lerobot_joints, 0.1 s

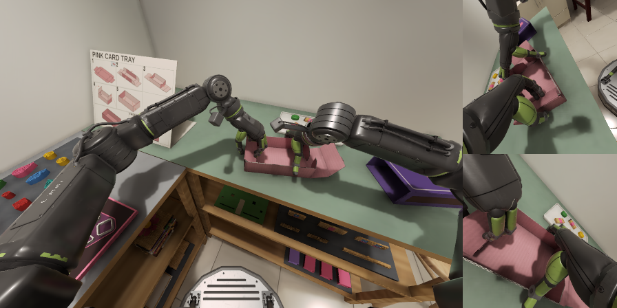R joints 85 54 -75 123 58 -90 74, 465 -197 834, -2 1 -100, 99 -13 -2, 96, tips 14 -36 107, 21 127 109, 4 129 109, -13 126 109, -29 119 90. L joints 84 14 -71 78 102 -77 -36, 473 -60 844, -1 2 -100, 14 99 2, 32, tips 15 -23 125, 23 -70 125, 6 -70 125, -10 -40 66, -21 -39 60. Torso joints 233. Base. Head 0 45. Camera 102 -1 1204, 71 0 -71, 0 -100 0
{"right_j1.pos": 84.7, "right_j2.pos": 53.7, "right_j3.pos": -75.3, "right_j4.pos": 123.3, "right_j5.pos": 58.3, "right_j6.pos": -90.5, "right_j7.pos": 73.9, "right_grip.pos": 100, "right_thumb_x.pos": 14.3, "right_thumb_y.pos": -35.9, "right_thumb_z.pos": 106.8, "right_index_x.pos": 21.3, "right_index_y.pos": 127.1, "right_index_z.pos": 108.6, "right_middle_x.pos": 4.0, "right_middle_y.pos": 128.6, "right_middle_z.pos": 108.9, "right_ring_x.pos": -12.7, "right_ring_y.pos": 125.8, "right_ring_z.pos": 108.7, "right_little_x.pos": -28.7, "right_little_y.pos": 118.9, "right_little_z.pos": 90.5, "left_j1.pos": 83.9, "left_j2.pos": 13.9, "left_j3.pos": -70.9, "left_j4.pos": 77.5, "left_j5.pos": 101.9, "left_j6.pos": -76.9, "left_j7.pos": -36.2, "left_grip.pos": 33, "left_thumb_x.pos": 15.2, "left_thumb_y.pos": -23.5, "left_thumb_z.pos": 124.5, "left_index_x.pos": 23.3, "left_index_y.pos": -70.1, "left_index_z.pos": 125.2, "left_middle_x.pos": 5.9, "left_middle_y.pos": -70.5, "left_middle_z.pos": 125.5, "left_ring_x.pos": -9.9, "left_ring_y.pos": -40.2, "left_ring_z.pos": 66.2, "left_little_x.pos": -21.4, "left_little_y.pos": -39.3, "left_little_z.pos": 59.8, "t1.pos": 232.6, "forward.pos": 0.0, "left.pos": 0.0, "turn_left.pos": 0.0, "pan.pos": 0.0, "tilt.pos": 44.9}

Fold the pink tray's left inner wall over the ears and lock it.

{"right_j1.pos": 83.9, "right_j2.pos": 54.0, "right_j3.pos": -76.1, "right_j4.pos": 124.2, "right_j5.pos": 56.1, "right_j6.pos": -89.7, "right_j7.pos": 74.7, "right_grip.pos": 100, "right_thumb_x.pos": 15.2, "right_thumb_y.pos": -32.5, "right_thumb_z.pos": 109.3, "right_index_x.pos": 21.3, "right_index_y.pos": 126.1, "right_index_z.pos": 109.2, "right_middle_x.pos": 4.0, "right_middle_y.pos": 128.9, "right_middle_z.pos": 108.7, "right_ring_x.pos": -12.6, "right_ring_y.pos": 126.0, "right_ring_z.pos": 108.7, "right_little_x.pos": -28.9, "right_little_y.pos": 119.8, "right_little_z.pos": 89.1, "left_j1.pos": 82.7, "left_j2.pos": 14.2, "left_j3.pos": -71.2, "left_j4.pos": 77.8, "left_j5.pos": 101.1, "left_j6.pos": -76.1, "left_j7.pos": -36.8, "left_grip.pos": 23, "left_thumb_x.pos": 15.1, "left_thumb_y.pos": -30.8, "left_thumb_z.pos": 122.7, "left_index_x.pos": 23.3, "left_index_y.pos": -68.1, "left_index_z.pos": 125.2, "left_middle_x.pos": 6.0, "left_middle_y.pos": -67.3, "left_middle_z.pos": 124.3, "left_ring_x.pos": -9.9, "left_ring_y.pos": -40.2, "left_ring_z.pos": 63.2, "left_little_x.pos": -21.4, "left_little_y.pos": -39.3, "left_little_z.pos": 56.8, "t1.pos": 232.4, "forward.pos": 0.0, "left.pos": 0.0, "turn_left.pos": 0.0, "pan.pos": 0.0, "tilt.pos": 44.9}
